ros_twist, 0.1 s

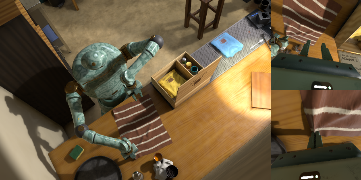R 676 -181 22, 22 1 -98, 0 100 1, 3. L 439 81 269, 32 0 -95, 0 100 0, 37. Base. Camera 1050 -140 1650, -43 15 -89, 59 79 -15

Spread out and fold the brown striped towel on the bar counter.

right_twist: {linear: {x: 0.000, y: -0.008, z: 0.001}, angular: {x: 0.00, y: 0.00, z: 0.00}}
right_gripper: {position: 0.005}
left_twist: {linear: {x: 0.000, y: 0.000, z: 0.000}, angular: {x: 0.00, y: 0.00, z: 0.00}}
left_gripper: {position: 0.037}
cmd_vel: {linear: {x: 0.000, y: 0.000}, angular: {z: 0.00}}
